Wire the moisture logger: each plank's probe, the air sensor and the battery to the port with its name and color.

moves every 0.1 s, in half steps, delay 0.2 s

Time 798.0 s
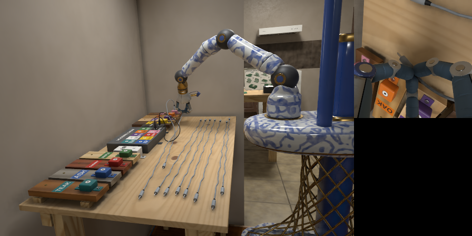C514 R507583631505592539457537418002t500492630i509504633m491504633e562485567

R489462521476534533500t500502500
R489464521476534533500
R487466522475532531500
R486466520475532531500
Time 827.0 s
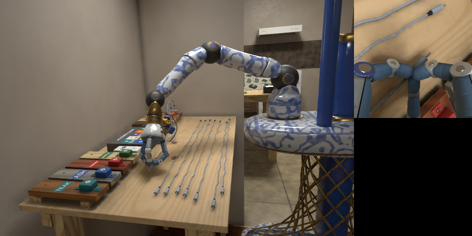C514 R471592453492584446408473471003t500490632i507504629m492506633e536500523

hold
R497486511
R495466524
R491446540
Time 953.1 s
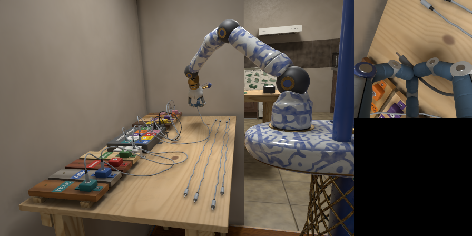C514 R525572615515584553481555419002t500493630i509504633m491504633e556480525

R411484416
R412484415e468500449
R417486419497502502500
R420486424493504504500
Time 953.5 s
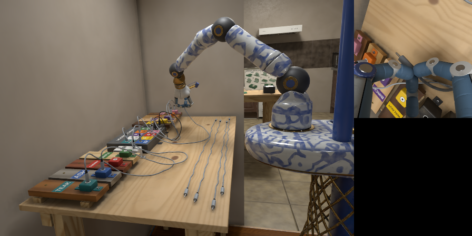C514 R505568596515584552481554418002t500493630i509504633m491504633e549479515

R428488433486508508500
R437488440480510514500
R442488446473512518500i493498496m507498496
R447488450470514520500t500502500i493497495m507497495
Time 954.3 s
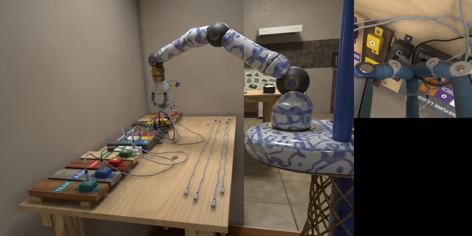C514 R477563568503597525459524412002t500493630i509504633m491504633e543484511

R460492463461522528500
R461492465462522530500
R461492465462520530500
R461492465461520528500
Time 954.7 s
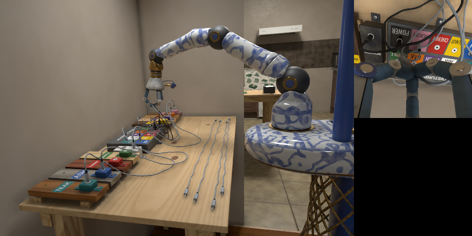C514 R467560558486599498444490418002t500493630i509504633m491504633e545487518

R461492465461522528500
R461494465462522530500
R462498464463520529500
R464504466466520525500
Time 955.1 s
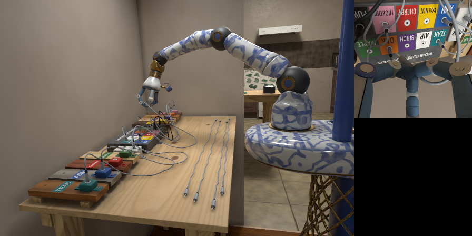C514 R457558549464590475438457435002t500493630i509504633m491504633e548487523

R466514469471518522500
R465524472476514519500
R467538475484510512500
R469552479491506508500
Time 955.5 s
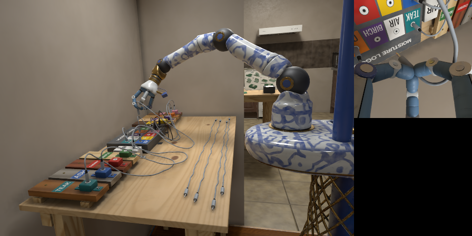C514 R448558541445574462440433456002t500493630i509504633m491504633e551488528

R472560480i493498495m507497495
R476560484i492497495m508497495
R484550489i493498495m507497495
R489536493t500501500i494498496m506498496
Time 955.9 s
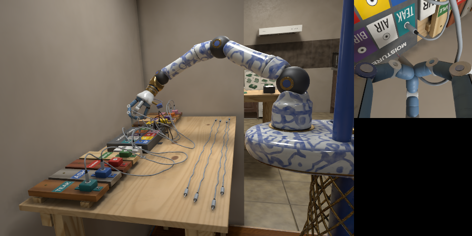C514 R441569536440569459442428462002t500493630i509504633m491504633e548496531

R494518497
R500508500
hold
hold
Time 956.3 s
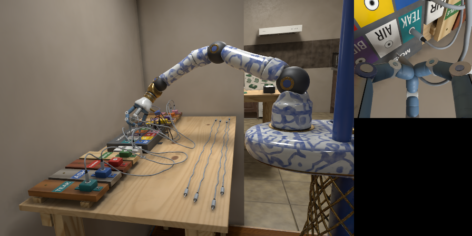C514 R439575535440569459442428462002t500493630i509504633m491504633e545501531

hold
R502508499496502500500
R504514500493504500500
R505516501493506500500
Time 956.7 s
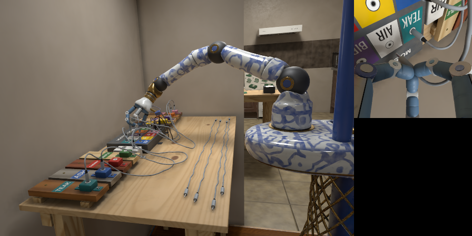C514 R439575535440569459442428463002t500493631i509504633m491504633e546501531

R504516502493506500500
R501516502
R496514500
R495512499
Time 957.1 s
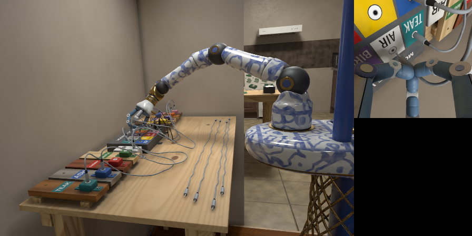C514 R440579535439567458440426469002t500493631i509504633m491504633e546502533

R496512500
R496510500
R496510500
R500510500
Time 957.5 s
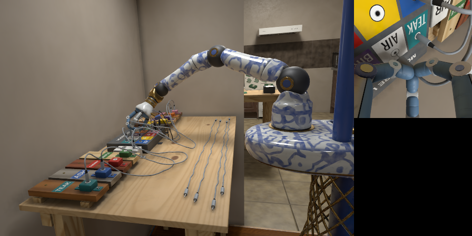C514 R439581535439567458440426469002t500493631i509504633m491504633e545505533

R503510501
hold
R500506500
Ri493497495m507497495
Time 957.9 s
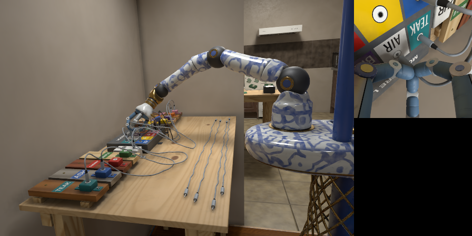C514 R439582535439567458440426469002t500493630i509504633m491504633e545506533

Rt500502499m508496494
Rt500503498i490496493m510495493
R500506500t500507495i486493488m514493488
R500510500t500509494i483492485m517491485
R500514500t500507495i484492487m516492487
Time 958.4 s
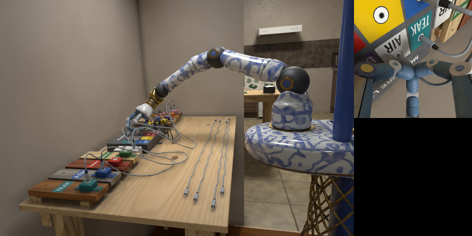C514 R439583535439567458440426469001t500493630i509504633m491504633e545506533

R500518500t500508495i483491485m517491485
R500522500
R500526500
R497530499
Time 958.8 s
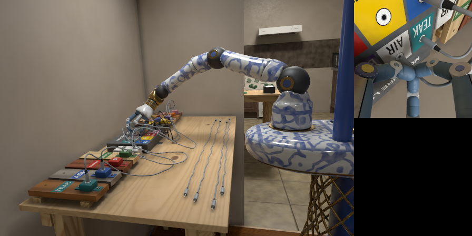C514 R439584535438567458441426469001t500495629i509505633m492505633e545507534

R497528499
hold
hold
R497518499
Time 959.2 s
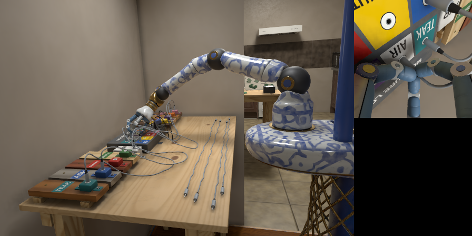C514 R440585535438566458441425469001t500497628i510506633m492507633e545509534

R497510499
R497506499
R497504499
R497502499
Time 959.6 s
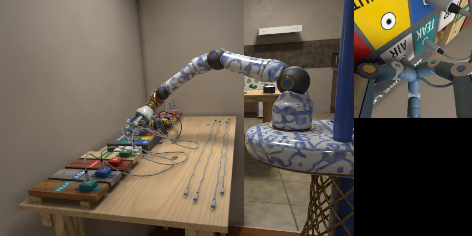C514 R439585535438566458441426469001t500496629i509506633m492506633e545508534

R497500499
hold
hold
R498502501
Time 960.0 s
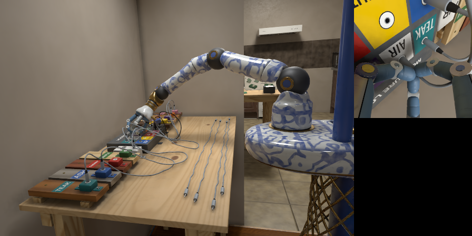C514 R439585535439567458440426469001t500495629i509504633m492505633e545508534

Rt500503498i488494490m511493490
Rt500493501i498500496m500500496
Rt500487503i506505499m493504499
Rt500487504i508506500m491506500
Rt500490504i508507501
Rt500497501
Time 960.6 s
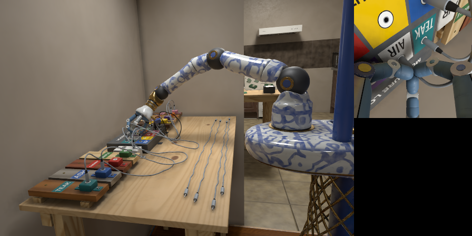C514 R439585535439567458440426469006t500489630i510504632m491505631e545508534

Ri501501500m499501500
R503502501t500499500
R506492503i499499500
R512482509t500498501
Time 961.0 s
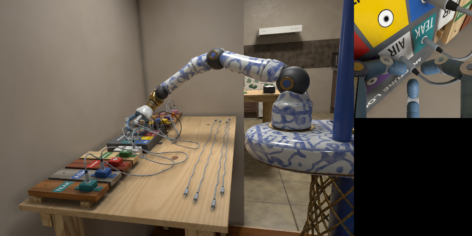C514 R439585535439567458440426469023t500482632i517511633m483510632e545508534

R523468515t500499500
R531454521t500497500i503501500m497501500
R540438528t500497500i503502500
R545428529
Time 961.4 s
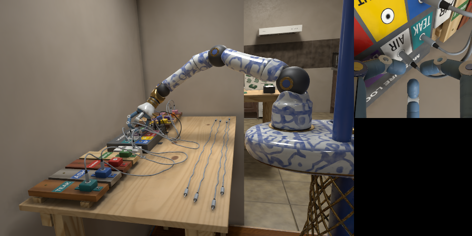C514 R443579537439567458440426469023t500480633i517510632m483510632e549501535

R553424522499500498500
R556428509498500497500
R560448476498500492500e542422468
R561472445497500488500
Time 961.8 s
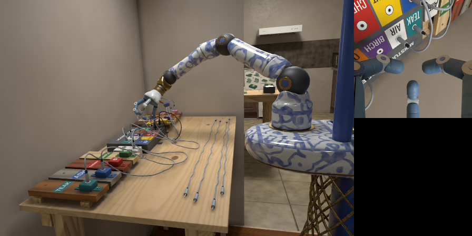C514 R453563543439567458440426470029t500477633i519512632m480511632e559487535

R564492420496500486500
R565504406495498484500
R565508399496498481500
R564510397496500481500
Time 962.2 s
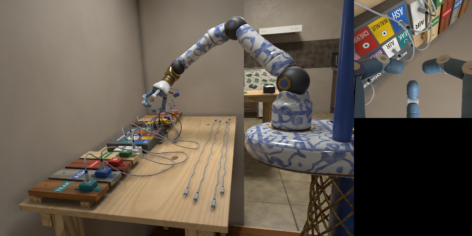C514 R465557532443570458435430472029t500477633i519512632m480511632e566476528

R562512396494500482500
R556514395494500482500
R551518393496498481500
R546522394496498481500
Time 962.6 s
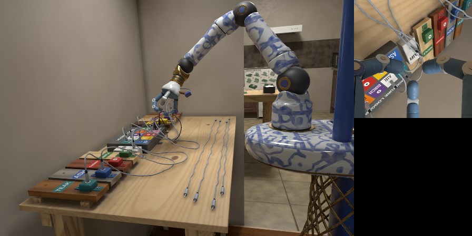C514 R480558510452575456426437474029t500477633i519512632m480511632e572464518

R541524392495500484500
R535526391495500484500
R530530389496500481500
R523534389496500481500
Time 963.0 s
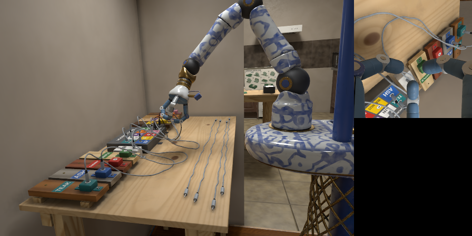C514 R490562487461579453419446476029t500477633i519512633m480511632e573459508

R518536389495500484500
R516538390495500484500
R514540394496500486500
R514540401496500486500
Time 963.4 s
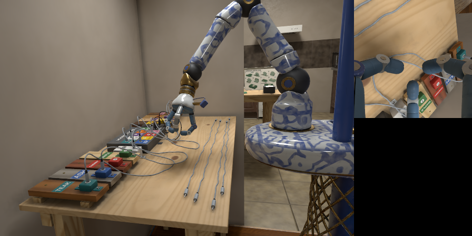C514 R496570459472583451412458478029t500477633i520512633m480511632e565460499

R516542414497500488500
R516544425497500490500
R516546437498500492500
R517548446498500492500
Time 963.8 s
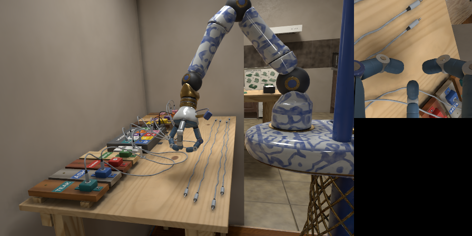C514 R500579438481584449408466479029t500477633i520512633m480511632e555465494

R518550452498502492500
R518548457499502494500
R515538466498500497500
R509528476
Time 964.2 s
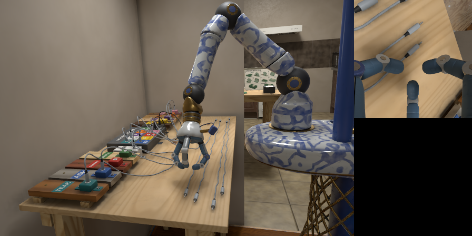C514 R503588428485584448406471480029t500477633i520512633m480511632e548471492

R505516488499500498500
hold
hold
hold
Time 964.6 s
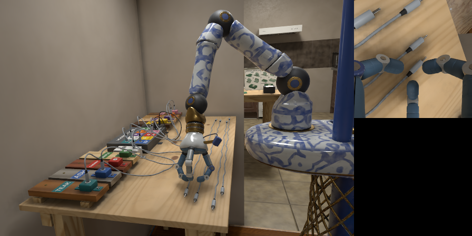C514 R505594422487584447406473480029t500477633i520512633m480511632e542476491

R489516502500496500500t500502500i500499500
R478528502499494498500t500508496i491495495m509495495
R477530500501494497500t500503500i498499500m502499500
R484526500501496497500t500505498i493496497m507497497
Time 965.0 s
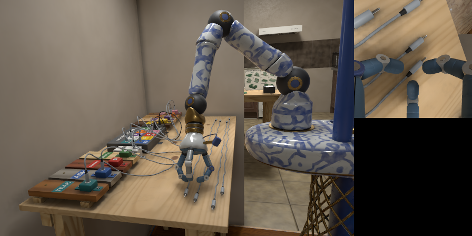C514 R504596422488584447406474479028t500478633i519511632m481511632e540479490

R493524500t500512493i485491489m515492489
R498520501t500501499i497498499m503498499
R500512500t500495504i506503505m494503505
Rt500489507
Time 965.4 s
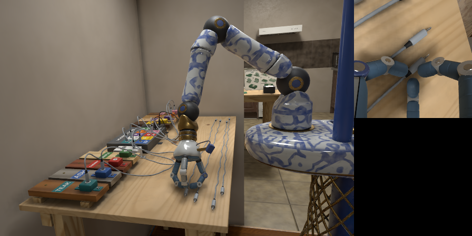C514 R501601422491584447406475476003t500489627i507504626m492505625e537483489

Rt500489506i506504504m491505506
Rt500490505m492504505
Rm492503504
Rt500493504m493503504
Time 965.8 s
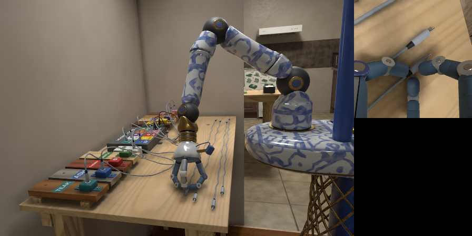C514 R501601422491584447406475476017t500483631i516509633m487508631e537483489

R501510502m493502503
Rt500496503i499500500m495501503
Rt500505501i496497500m502497501
Rt500506500m503497500
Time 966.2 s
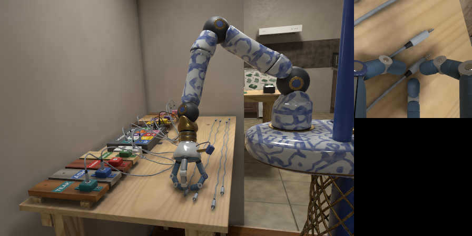C514 R501601422491584447406475476022t500481633i516509633m485510633e537482488

R500510500498500501500t500506499i496497500m504496500
R497510499t500506499i495497500m504496500
Rt500505499i495498500m504496500
Rt500505500i499500500m504496500
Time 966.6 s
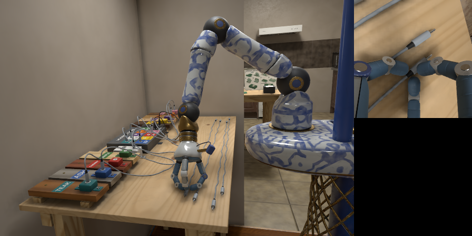C514 R501601422491584447406475476013t500486633i512507633m488509633e537482489

R497510499t500505500m504496500
Rt500500499i499499500m501499499
Rt500503498i495497498m504497497
Rt500504497i492496496m506495495
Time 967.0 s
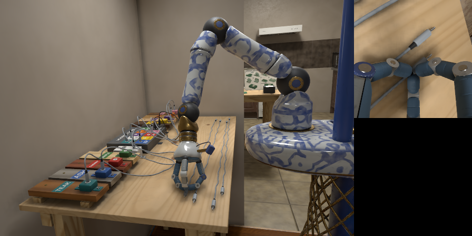C514 R501601422491584447406475476006t500490634i511506633m491506634e537483489

hold
Rt500505497m507495495
R499506498i495498498m507495494
R499498498
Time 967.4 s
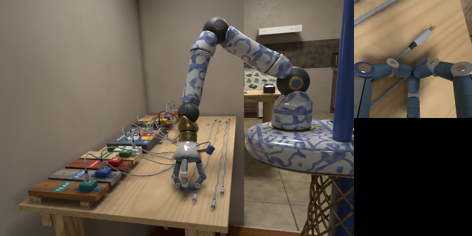C514 R501601422491584447406475476004t500490633i508504630m491506634e537483489

R499492498
R499488498
R500482500t500504498i499499500m505496496
R500476500
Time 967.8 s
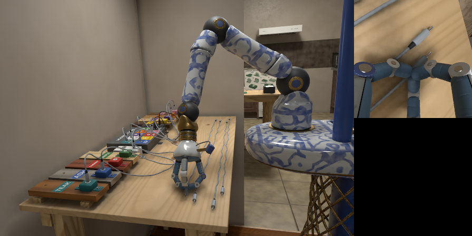C514 R501600422491584447406475476002t500490633i506503630m492506633e537482489

R502470499
R502466499i498499500
R501474502
hold
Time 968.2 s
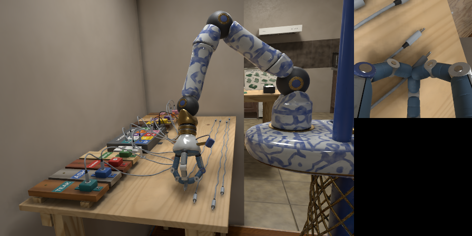C514 R501594422491584446406475476002t500490633i506503630m492506634e541477487

R500500500
Re510486489
R500502500
hold
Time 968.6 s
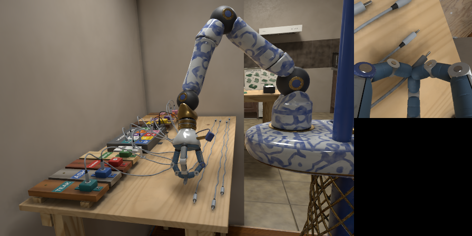C514 R501591422491584447406475476002t500490633i506503630m492506634e543474486

hold
hold
hold
hold
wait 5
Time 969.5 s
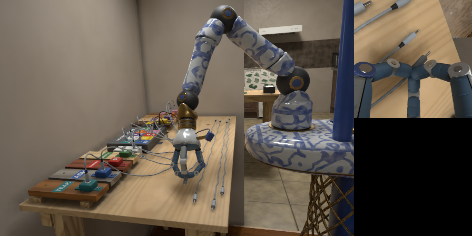C514 R501591422491584446406475476002t500490633i506503630m492506634e543474485

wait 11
R494486510
R490466522
R483448538
R475438552
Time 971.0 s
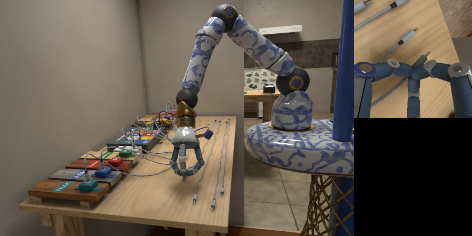C514 R500588424491584446406475476002t500490633i506503630m492506634e544473485

R467444570t500505497i497499499m507495495
R459458587t500505496i497498498m507494494
R451470598t500506496i496498498m508494494
R448478605
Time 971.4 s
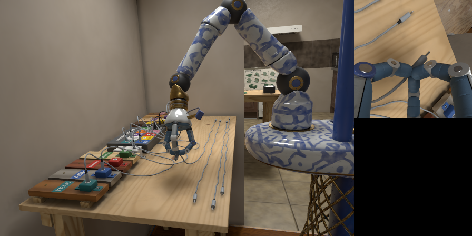C514 R494575437491584447406475476001t500490633i505503631m492506634e552466487

R449482609
R449482609i497499498m507494494
R447482606i496498498
R449484602505498501500m508494494
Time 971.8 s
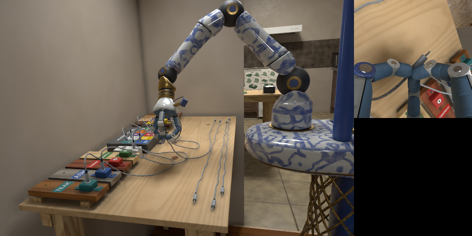C514 R483570460491584447406475476001t500490633i505503630m492506634e552467495

R454486595513496502500
R459486584520494502500
R463486575528492504500
R465488570535490505500
